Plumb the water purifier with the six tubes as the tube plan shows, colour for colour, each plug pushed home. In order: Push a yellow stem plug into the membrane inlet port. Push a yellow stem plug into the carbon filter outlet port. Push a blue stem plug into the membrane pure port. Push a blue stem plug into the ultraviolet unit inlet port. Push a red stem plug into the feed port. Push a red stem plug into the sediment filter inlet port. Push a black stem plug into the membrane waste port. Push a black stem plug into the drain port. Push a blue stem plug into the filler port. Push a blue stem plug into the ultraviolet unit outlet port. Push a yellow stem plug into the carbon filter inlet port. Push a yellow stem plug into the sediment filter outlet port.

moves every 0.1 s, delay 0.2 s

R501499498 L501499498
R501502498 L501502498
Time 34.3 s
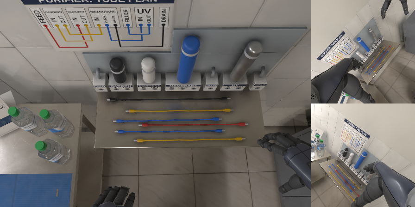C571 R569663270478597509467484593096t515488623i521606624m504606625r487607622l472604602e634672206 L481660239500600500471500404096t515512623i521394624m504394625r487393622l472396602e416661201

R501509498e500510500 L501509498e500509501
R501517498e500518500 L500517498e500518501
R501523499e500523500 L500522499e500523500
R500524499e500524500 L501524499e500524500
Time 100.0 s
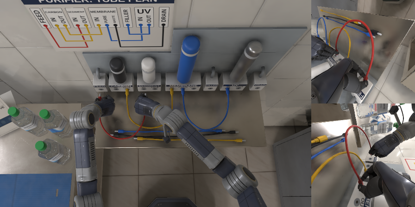C571 R487774349499571571400501498001t515535624i517557625m506545562r490543555l478542551e571742264 L441774349463561570415448500001t514464625i516442625m507455563r490457556l478458551e443750243

Rt502514495i502484494
Rt502511497i502488496
hold
hold
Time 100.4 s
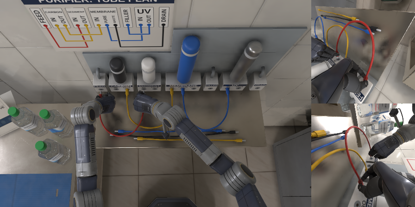C571 R487776352497571571400500496002t515535624i516558625m506545562r490543555l478542551e570740265 L441776351463561570415447501001t514464625i516442625m507455563r490457556l478458551e443749245

hold
R501500498
hold
hold
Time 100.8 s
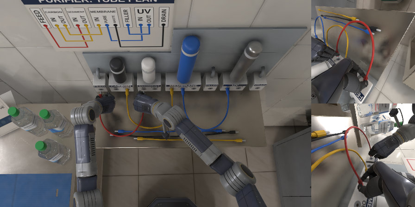C571 R487776352497571571400500496002t516534624i516558625m506545562r490543555l478542551e570740265 L441776351463561570415447501001t514464625i516442625m507455563r490457556l478458551e443749245

hold
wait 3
R501499501 L502499501
R501500504 L502499503
R501500505 L501499505
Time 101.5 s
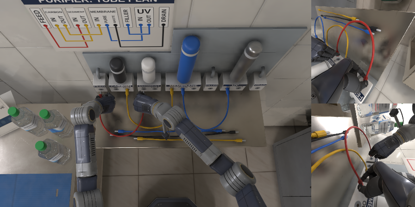C571 R487776352497571571400500496002t516534624i516558625m506545562r490543555l478542551e570740265 L441776351463561570415447501001t514464625i516442625m507455563r490457556l478458551e443749245

R502499505 L501498505
R502498505499501500500 L501498505
R501498504498501500500 L501499504
R501497504497501500500 L501499504501499500500
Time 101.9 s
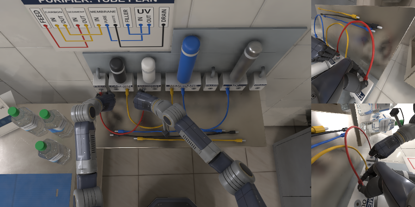C571 R487776355498571570400500497002t516534624i516558625m506545562r490543555l478542551e568739266 L441776354463561570415447501001t515464625i516442625m507455563r490457556l478458551e443747247

R502497505497501500500 L501499504
Rt500515495i502485495 L501499504501499500500
Rt501518493i503482493
R502500502500501500500t501520492i503480491
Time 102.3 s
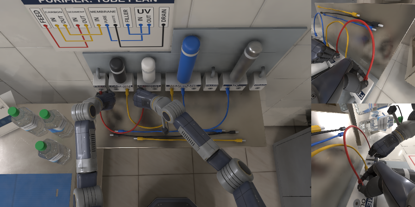C571 R486775356499574567400500498002t516534624i516558625m506545562r490543555l478542551e566736268 L441776355463560570415447500001t515464625i516442625m507455563r490457556l478458551e443746248

Rt502523491i504477490
Rt502525489i505475488
R503499501t503530486i506470484 Lt504467484i506531484
R503499504t503533484i506468482 L500498504t504464482i507534482
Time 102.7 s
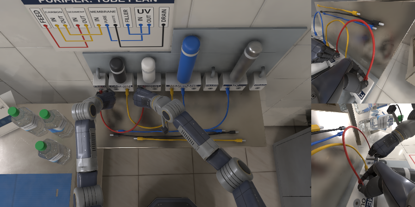C571 R486776357499574567400500499002t516535624i516557625m506545562r490543555l478542551e566735269 L441776356462560570415448499001t515464625i516442625m507455563r490457556l478458551e443746249

R503499509t504533484i506467482 L500498508t504463481i507534481
R503499511i506467481 L500499510
R503499514 L499499513i507535481
R504500515 L499499514
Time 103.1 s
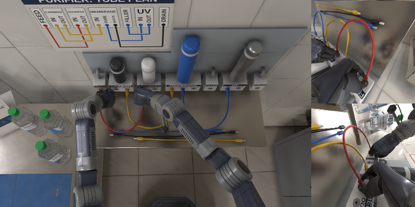C571 R487775358499574567400500498001t516535624i517557625m506545562r490543555l478542551e565734269 L441776357462561570415448500000t515463624i516441626m507455563r490457556l478458551e443745250

R504500513 L499499513
R505500511
hold
hold
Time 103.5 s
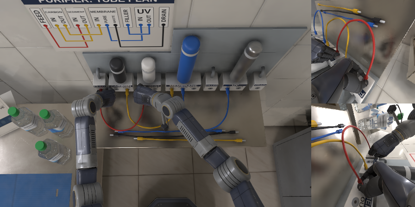C571 R487775359499575567400500498001t517535624i517557625m506545562r490543555l478542551e562731270 L441776358463561570415448500000t516463624i516441626m507455563r490457556l478458551e443743252

R503500506 L499499505
R502500501t501525489i504474487 L500499501t503472488i505528487
R502500498t501509497i501491497 L501499499t501490497i501510497
R501499497t501499500i500501500 L501499497t500501500i500499500
Rt501498500i500502500 L501499498t500502500i500498500
